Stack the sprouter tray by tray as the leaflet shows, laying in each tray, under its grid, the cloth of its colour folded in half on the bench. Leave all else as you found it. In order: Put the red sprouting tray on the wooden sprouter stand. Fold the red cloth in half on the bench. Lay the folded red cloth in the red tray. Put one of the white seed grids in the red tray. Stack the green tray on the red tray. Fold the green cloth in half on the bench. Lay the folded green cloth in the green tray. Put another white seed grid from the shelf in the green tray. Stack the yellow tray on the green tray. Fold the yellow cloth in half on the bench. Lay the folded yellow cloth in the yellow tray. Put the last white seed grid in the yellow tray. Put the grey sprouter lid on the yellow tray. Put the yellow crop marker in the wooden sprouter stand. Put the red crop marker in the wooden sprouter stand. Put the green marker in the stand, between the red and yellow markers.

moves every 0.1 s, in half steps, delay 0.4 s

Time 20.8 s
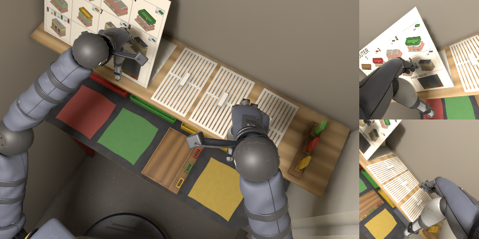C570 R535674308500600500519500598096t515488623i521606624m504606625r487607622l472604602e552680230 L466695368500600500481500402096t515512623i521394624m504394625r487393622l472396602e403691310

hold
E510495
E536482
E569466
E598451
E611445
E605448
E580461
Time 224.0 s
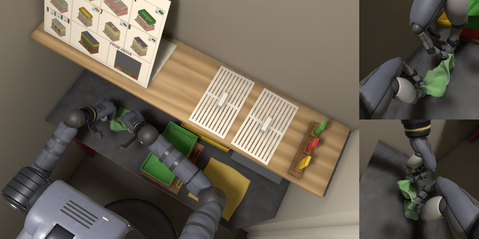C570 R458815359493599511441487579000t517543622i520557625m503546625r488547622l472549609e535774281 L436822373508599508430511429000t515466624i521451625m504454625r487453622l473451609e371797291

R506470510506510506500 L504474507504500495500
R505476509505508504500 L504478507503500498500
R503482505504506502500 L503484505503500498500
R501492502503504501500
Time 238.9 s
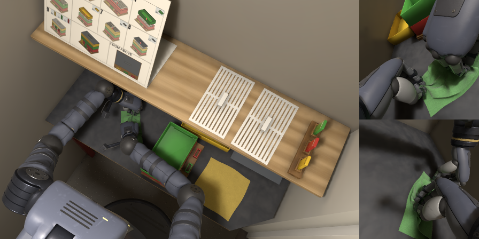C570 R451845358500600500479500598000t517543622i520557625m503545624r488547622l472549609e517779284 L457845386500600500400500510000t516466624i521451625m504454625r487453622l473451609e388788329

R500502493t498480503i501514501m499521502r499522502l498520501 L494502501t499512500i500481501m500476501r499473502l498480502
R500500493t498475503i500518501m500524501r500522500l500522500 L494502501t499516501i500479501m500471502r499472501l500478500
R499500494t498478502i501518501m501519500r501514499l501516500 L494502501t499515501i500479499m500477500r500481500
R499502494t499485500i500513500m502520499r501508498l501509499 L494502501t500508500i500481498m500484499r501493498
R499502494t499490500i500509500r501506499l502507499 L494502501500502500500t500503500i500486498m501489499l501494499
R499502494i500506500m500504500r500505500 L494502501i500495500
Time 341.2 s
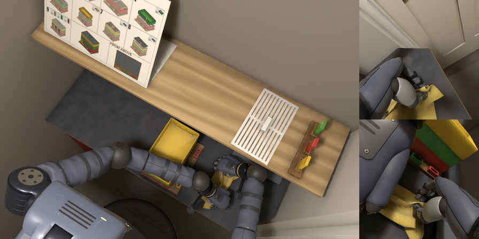C570 R555845319500600500415500553012t516539622i521566625m504566625r487564622l472566610e555785236 L547845285499600500411499546004t515474624i520458623m504454624r488453622l472451609e454777320

Rt500502499i500495499l500499500 L503506501
R506510494500500500500m500497500r500499500 L503504501t501488497
R508508493 Lt501488497
L502504499
hold
Rl500499500
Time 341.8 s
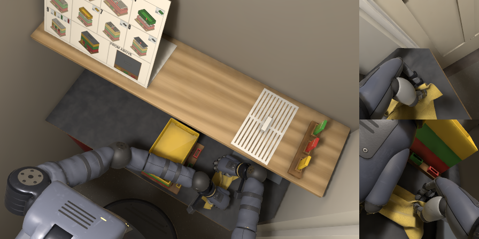C570 R555845319500600500415500552008t516542621i521565625m504565625r487561622l472563610e555785236 L547845285499600500411499546000t515471624i520457623m504456624r488453622l472451609e454777320

Rr500499500
R505510497
L500506500
R505508497
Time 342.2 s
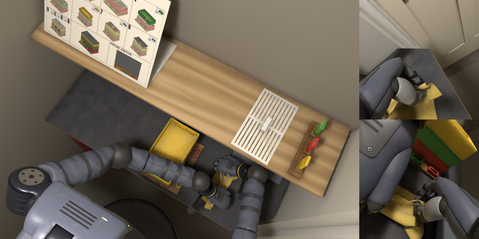C570 R555845319500600501415499552005t516543621i521561624m504565625r487561622l472562610e555785235 L547845285500600500411500547000t515470624i520456623m504456624r488453622l472451609e454777320

hold
hold
L500504500
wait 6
R504506495 L500502500
hold
R505506497
hold
R505504497 L500500500
hold
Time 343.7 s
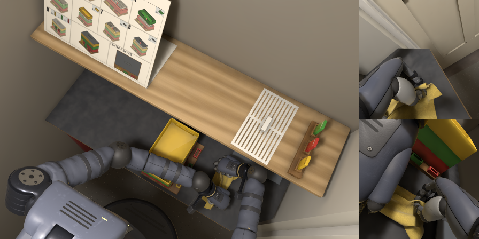C570 R555845319500600501415499552005t516543621i521561624m504565625r487560622l472562610e555785235 L547845285500600500411500546000t515470624i520456623m504456624r488453622l472451609e453777320

Rm500497499
L502500499
hold
hold
R501502497
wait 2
R500498500 L498498501
R498494501 L498496501
R498488504 L499492503
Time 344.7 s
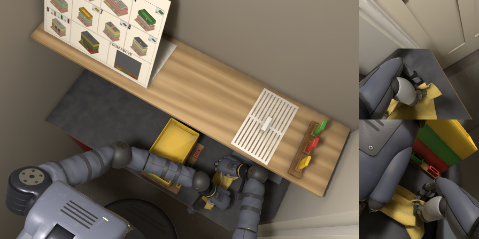C570 R555845319500600500415500552004t516543621i521561624m504563624r487560622l472562610e555785235 L547845285499600500411500546000t515470624i521456624m504456624r488453622l472451609e453777320

R498484504i500499500 L497488502
R497482502498502501500t500501500 L495488503
R497482502 L495488503
R498482501500500500500m500499500l500499500 L495488503
R498482501r500499500 L495488503
